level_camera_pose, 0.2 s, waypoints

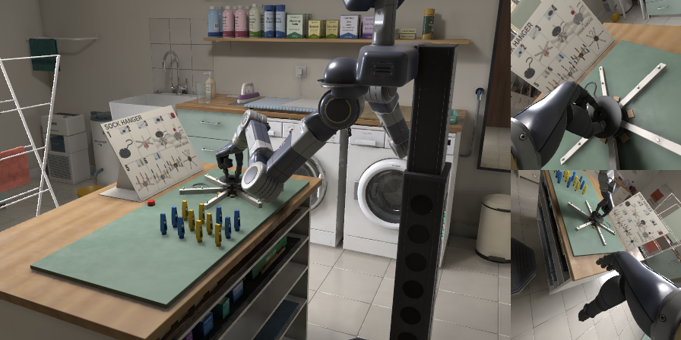R 312 431 1839, 0 100 0, -94 0 -33, 96, tips 15 -12 123, 21 106 124, 4 106 125, -13 107 122, -28 104 102. L -88 522 1624, -1 100 0, 78 1 -62, 16, tips 15 -25 125, 15 -67 125, 6 -45 65, -10 -42 57, -22 -41 52. Base. Camera 603, 0 30 95, 100 1 0
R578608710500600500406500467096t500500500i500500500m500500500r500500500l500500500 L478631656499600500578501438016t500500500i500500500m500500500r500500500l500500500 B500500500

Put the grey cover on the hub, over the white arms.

R578608710500600500405500468096 L478633655500600500579500438000t500493499i501506499l501500500 B500499500
